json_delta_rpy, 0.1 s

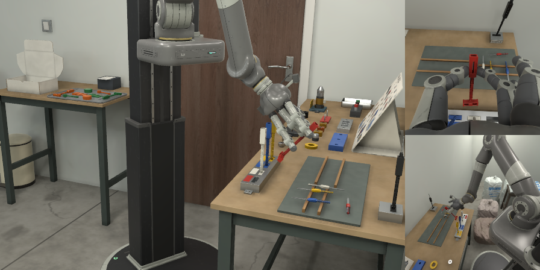R 614 131 172, 61 43 -67, 55 -83 -3, 10, tips 0 -18 175, 30 94 176, 0 16 177, -30 105 172. Base. Camera 1550 -913 556, -78 55 -28, 57 82 2

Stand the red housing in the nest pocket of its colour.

{"arm": {"position": {"x": -5.3, "y": -23.2, "z": 1.3}, "rotation": {"roll": 2.3, "pitch": -3.3, "yaw": -0.8}, "grip": 0.00}}
